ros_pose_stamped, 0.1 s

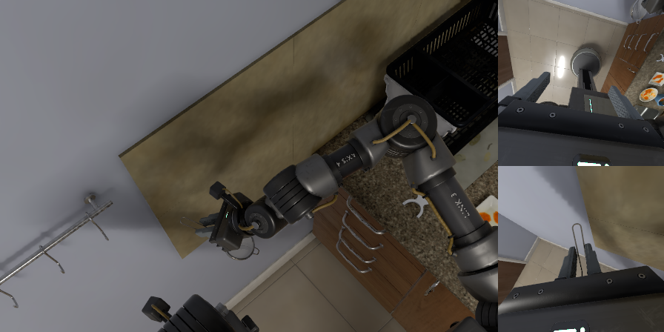R 604 28 392, 58 45 -68, 56 -82 -7, 17. L 321 167 632, 0 0 -100, 0 -100 0, 110. Camera 184 149 1407, 41 -25 -88, -63 -77 -7
right_pose: {position: {x: 0.6037, y: 0.0280, z: 0.3923}, orientation: {x: -0.880, y: -0.255, z: -0.371, w: 0.150}}
right_gripper: {position: 0.0170}
left_pose: {position: {x: 0.3206, y: 0.1675, z: 0.6320}, orientation: {x: 1.000, y: 0.000, z: 0.001, w: 0.001}}
left_gripper: {position: 0.1100}

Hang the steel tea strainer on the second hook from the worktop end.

right_pose: {position: {x: 0.6000, y: 0.0825, z: 0.4249}, orientation: {x: -0.860, y: -0.280, z: -0.395, w: 0.164}}
right_gripper: {position: 0.0000}
left_pose: {position: {x: 0.3205, y: 0.1673, z: 0.6322}, orientation: {x: 1.000, y: 0.000, z: 0.001, w: 0.001}}
